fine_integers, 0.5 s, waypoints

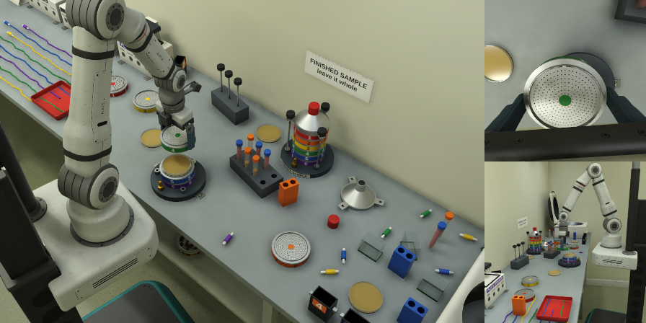R 390 145 146, 1 1 -100, 20 -98 -1, 107. Base. Camera -146 -852 1203, 43 54 -72, 79 -62 0
39000,14527,14569,-31146,-3111,-149,10665,0,0,0

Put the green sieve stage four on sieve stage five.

36239,10914,11993,-31224,-3017,-47,9713,4,0,1
